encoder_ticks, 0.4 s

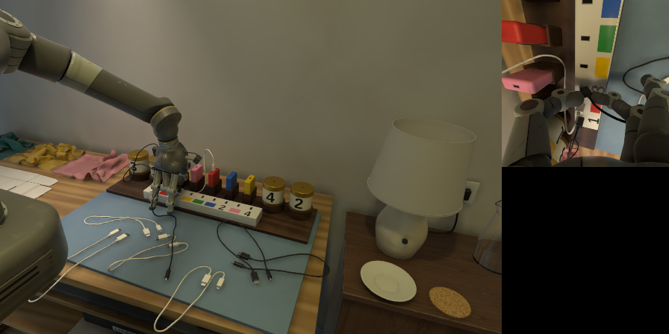R joints -46 78 -54 88 -81 -55 -26, 703 117 83, 21 3 -98, -98 -2 -21, 11, tips 0 -14 154, 30 103 172, 0 20 160, -30 110 169. Torso joints 976. Base. Camera -74 -423 627, 84 30 -45, 35 -93 4
1522,2930,1431,3047,1121,1425,1755,11,0,-14,154,30,103,172,0,20,160,-30,110,169,976,0,0,2048

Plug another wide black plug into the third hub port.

1535,2949,1438,3023,1125,1433,1758,0,0,-14,156,30,115,165,0,7,157,-30,119,163,974,0,0,2048
